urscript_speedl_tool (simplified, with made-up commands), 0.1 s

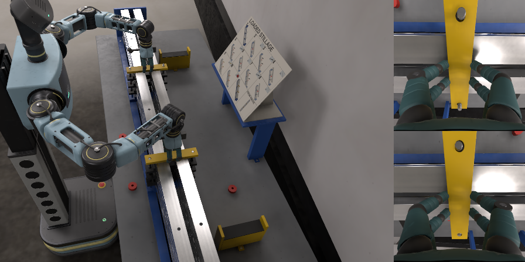R -20 1010 787, 0 100 0, -27 0 96, 33, tips 19 -24 130, 19 25 130, -19 25 131, -19 -25 130. L -179 1022 1364, 0 100 0, -26 0 96, 33, tips 19 25 130, 19 -24 130, -19 -24 130, -19 25 130. Base. Camera 1265, 6 74 67, 100 -8 0

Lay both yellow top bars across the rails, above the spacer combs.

right: speedl(in_tool([0.000, 0.001, 0.032, 0.00, 0.00, 0.00]), a=5)
right: rq_move(213)
right: set_thumb([0.000, 0.000, 0.000])
right: set_index([0.000, 0.000, 0.000])
right: set_middle([0.000, 0.000, 0.000])
right: set_ring([0.000, 0.000, 0.000])
left: speedl(in_tool([0.000, 0.000, 0.000, 0.00, 0.00, 0.00]), a=5)
left: rq_move(213)
left: set_thumb([0.000, 0.000, 0.000])
left: set_index([0.000, 0.000, 0.000])
left: set_middle([0.000, 0.000, 0.000])
left: set_ring([0.000, 0.000, 0.000])
set_base([0.000, 0.000, 0.00])
